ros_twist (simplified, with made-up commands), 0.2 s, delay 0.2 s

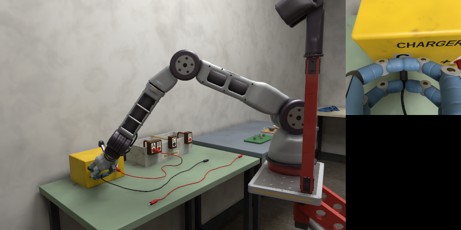R 986 241 61, 70 -19 -69, -27 -96 -1, 0, tips 18 -5 130, 18 4 131, -18 10 131, -18 -8 131. Base. Camera 126 1049 481, 50 -85 -15, -86 -50 -3

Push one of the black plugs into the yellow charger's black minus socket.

twist: {linear: {x: -0.014, y: 0.004, z: 0.001}, angular: {x: 0.00, y: 0.00, z: 0.00}}
gripper: {position: 0.001}
thumb: {thumb_x: 0.000, thumb_y: -0.043, thumb_z: 0.030}
index: {index_x: 0.000, index_y: 0.058, index_z: 0.050}
middle: {middle_x: 0.000, middle_y: 0.049, middle_z: 0.046}
ring: {ring_x: 0.000, ring_y: -0.050, ring_z: 0.050}
cmd_vel: {linear: {x: 0.000, y: 0.000}, angular: {z: 0.00}}
